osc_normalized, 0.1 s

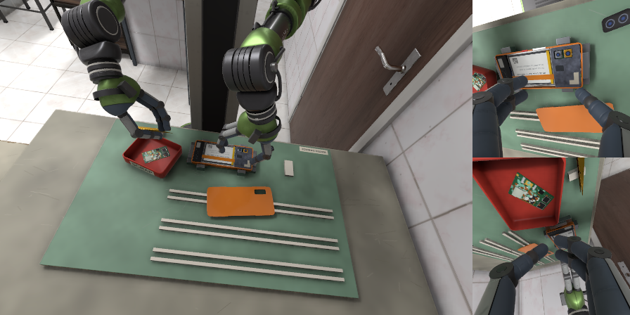R 441 -93 953, 8 63 -78, -96 26 11, 8, tips 0 -13 145, 12 12 147, -12 12 147. L 455 106 920, -4 -24 -97, 25 94 -24, 67, tips 0 43 146, 12 -41 146, -12 -41 147. Base. Camera 797 59 1388, -57 7 -82, -6 99 13

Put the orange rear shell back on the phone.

[0.000, 0.000, 0.000, 0.000, 0.000, 0.000, 0.87, 0.000, 0.000, 0.000, 0.000, 0.000, 0.000, 0.000, 0.000, 0.000, 0.038, 0.005, -0.002, 0.016, -0.013, -0.102, -0.07, 0.000, 0.000, 0.000, 0.000, 0.000, 0.000, 0.000, 0.000, 0.000, 0.000, 0.000, 0.000]
